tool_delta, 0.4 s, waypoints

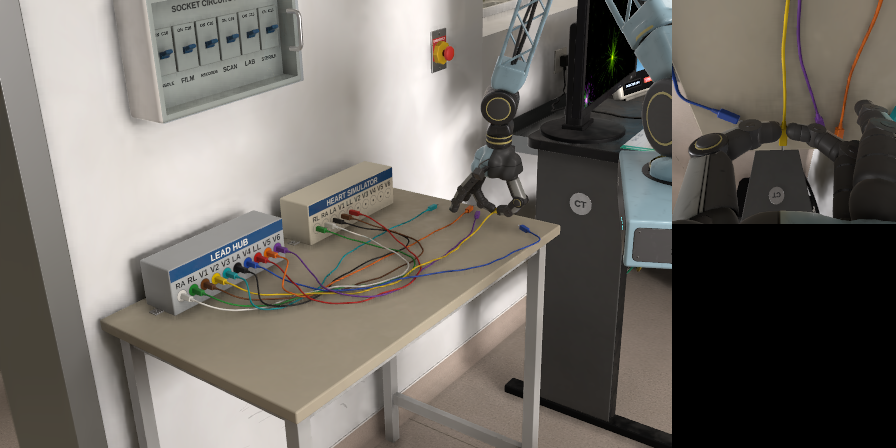R 340 768 1871, 0 100 9, -75 -7 66, 5, tips 0 -15 157, 30 100 174, 0 13 159, -30 107 170. Base. Camera 799, -2 38 92, 100 6 0

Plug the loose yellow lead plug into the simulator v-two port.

R546555468491509450495t500512493i500496502m500479487r500492505 B500500500
